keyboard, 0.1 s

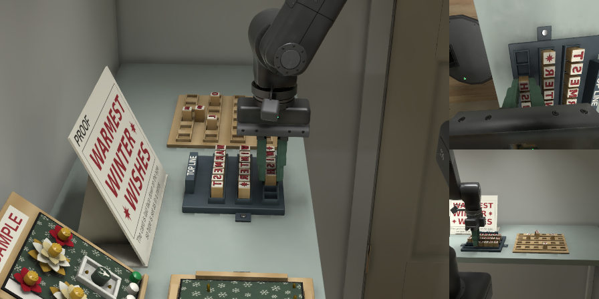R 79 557 1064, 0 100 -1, -100 0 4, 17. Base. Camera 597, 0 44 90, 100 -1 0

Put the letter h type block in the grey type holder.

> z15
